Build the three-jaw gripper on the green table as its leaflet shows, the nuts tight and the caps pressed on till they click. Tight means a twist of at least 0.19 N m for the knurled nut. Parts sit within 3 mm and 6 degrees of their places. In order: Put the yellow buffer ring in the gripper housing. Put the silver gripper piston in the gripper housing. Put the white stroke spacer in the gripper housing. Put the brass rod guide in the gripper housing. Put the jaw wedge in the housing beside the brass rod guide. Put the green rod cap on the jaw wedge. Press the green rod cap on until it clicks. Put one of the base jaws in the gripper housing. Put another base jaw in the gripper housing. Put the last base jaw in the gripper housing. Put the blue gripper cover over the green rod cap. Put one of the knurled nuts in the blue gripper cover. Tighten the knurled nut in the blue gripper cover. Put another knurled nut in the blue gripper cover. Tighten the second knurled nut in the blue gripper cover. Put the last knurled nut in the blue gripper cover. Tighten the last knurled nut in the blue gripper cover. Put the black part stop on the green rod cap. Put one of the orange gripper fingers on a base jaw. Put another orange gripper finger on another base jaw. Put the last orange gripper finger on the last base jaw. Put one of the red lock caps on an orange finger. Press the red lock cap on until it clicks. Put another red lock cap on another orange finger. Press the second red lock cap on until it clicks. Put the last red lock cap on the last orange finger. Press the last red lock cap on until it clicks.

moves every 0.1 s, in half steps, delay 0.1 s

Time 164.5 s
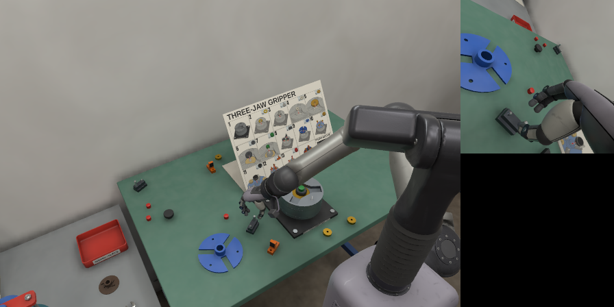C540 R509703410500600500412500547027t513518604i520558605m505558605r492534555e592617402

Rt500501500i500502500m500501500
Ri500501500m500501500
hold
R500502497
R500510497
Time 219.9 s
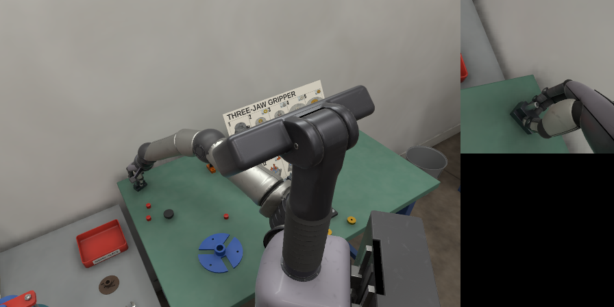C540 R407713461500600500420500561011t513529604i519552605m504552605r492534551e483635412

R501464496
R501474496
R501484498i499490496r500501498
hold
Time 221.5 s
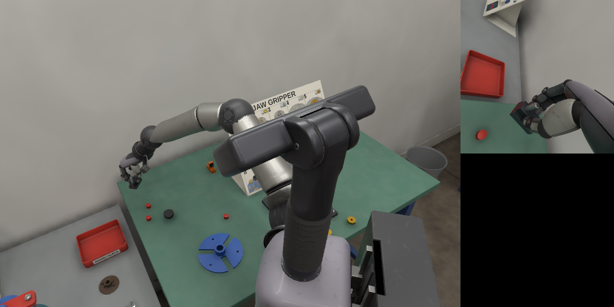C540 R414689438499600500401499511011t512529604i519552605m504552605r492536547e505617418

R525434408498438499500e549504523
R526438410498440499500
R524444416498444499500
R522452424500450500500
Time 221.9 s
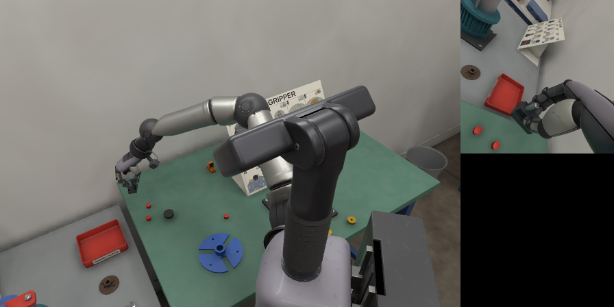C540 R418679423500600500403500476011t512529604i519552605m504552605r492536547e512617421

R517468439500460500500
R513482456500470500500
R509494474498482499500
hold
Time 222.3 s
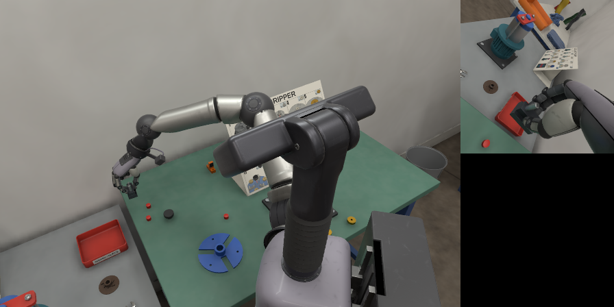C540 R420674414499600500411499455011t512529604i519552605m504552605r492536547e513617422

hold
hold
hold
R500496497 B500501498
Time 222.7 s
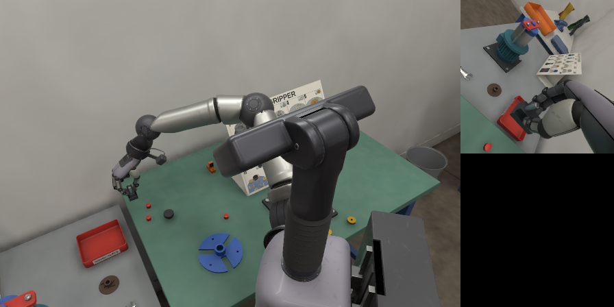C540 R421674413500600499412500453011t512529604i519552605m504552605r492536547e513618422

B499503492
B497506483
B495509473
B494511464
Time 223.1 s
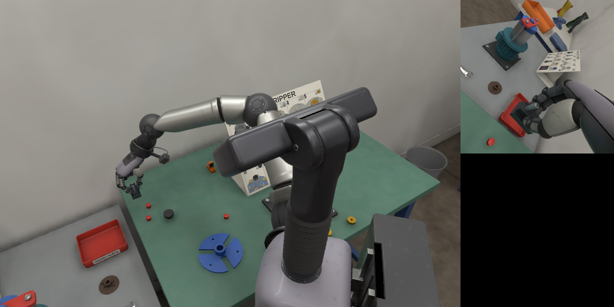C540 R425674416500600499410500457011t512529604i519552605m504552605r492536547e518617420

B492514455
B491517447
B490520441
B490522435
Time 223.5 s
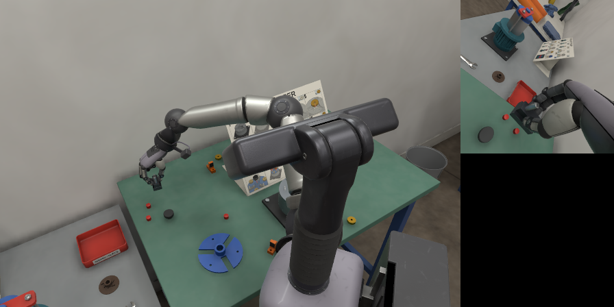C540 R443674424500600499404500472011t512529604i519552605m504552605r492536547e535617415

B489523429
B488525424
B488526421
Rt501519493m500489495 B488527419
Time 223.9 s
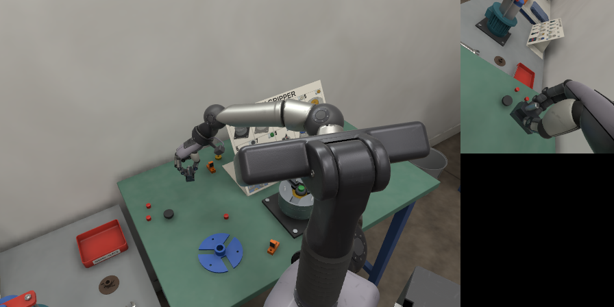C540 R470674431500600499400500494011t512529604i519552605m504552605r492536547e557617402

B487527418
B487527418
B488527420
B488526422
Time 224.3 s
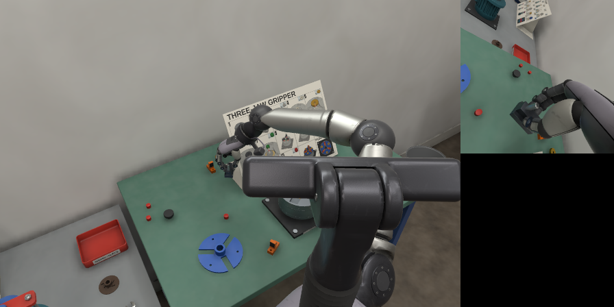C540 R500674432499600499402499518011t512529604i519552605m505552605r492536547e578618382

B488525425
B489523429
B490522434
R498498499 B490520440
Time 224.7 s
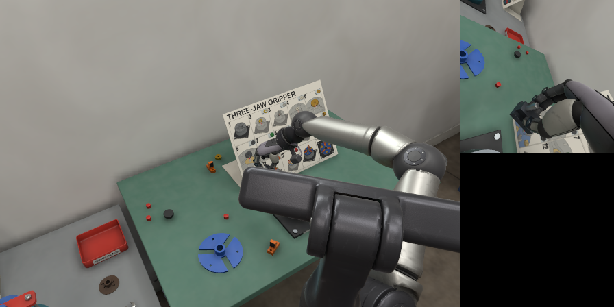C540 R526674426499600500408499539011t512529604i519552605m505552605r492536547e591618361

B491517447
B493514455
B494512464
B495509473
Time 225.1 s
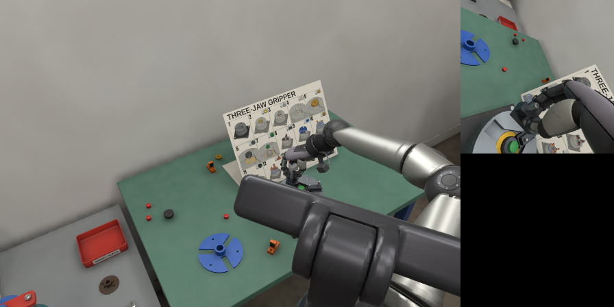C540 R542674420499600500414499551011t512529604i519552605m505552605r492536547e598618346

B497506482
B499503491
hold
hold
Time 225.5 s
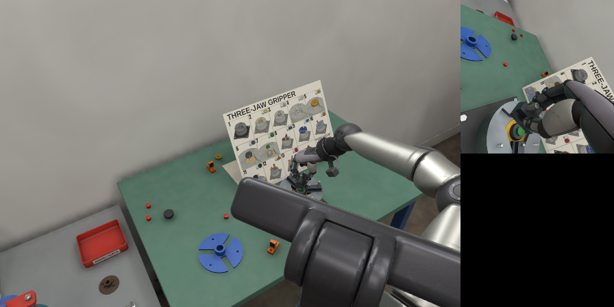C540 R546674418499600500416500554011t512529604i519552605m505552605r492536547e599618342

hold
hold
R490514502501494498500
R482532509501486498500
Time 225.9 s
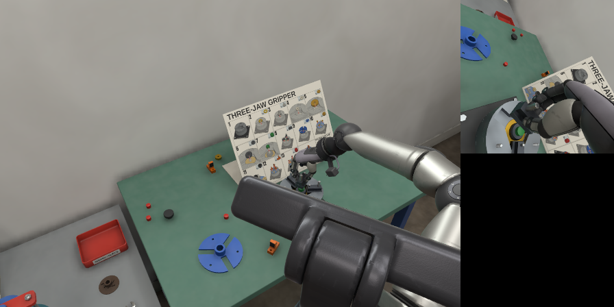C540 R546675418499600500416500554011t512529604i519552605m505552605r492536547e599618342

R483560511501486498500
R485576508501490498500
R492574504500494500500
R496560499
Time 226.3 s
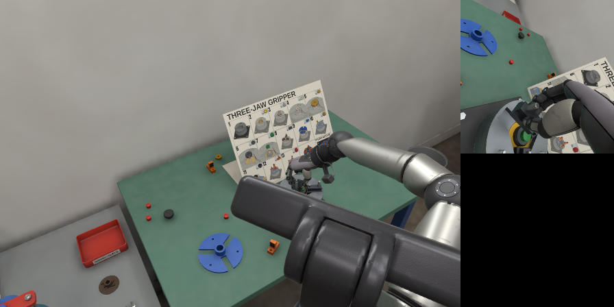C540 R543686420500600500412500548011t512529604i519552605m505552605r492536547e597622347

R500536497
hold
hold
hold
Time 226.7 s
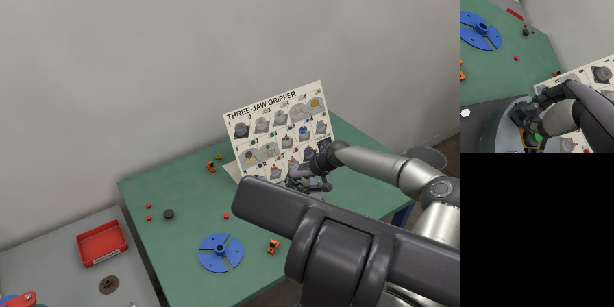C540 R543691420500600500412500547011t512529604i519552605m505552605r492536547e597624348

hold
R497498497497502500500
R497500497487506500500
R497502497484506500500
hold
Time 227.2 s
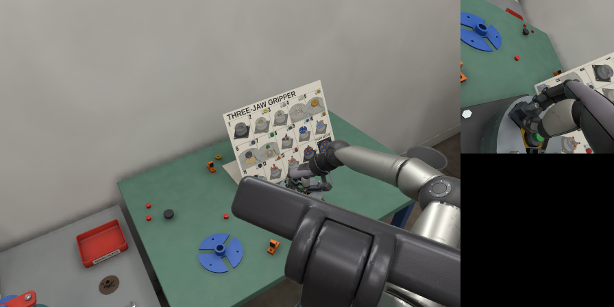C540 R543691420500600495413502549011t512529604i519552605m505552605r492536547e596624349

R498502499
hold
hold
R497498500
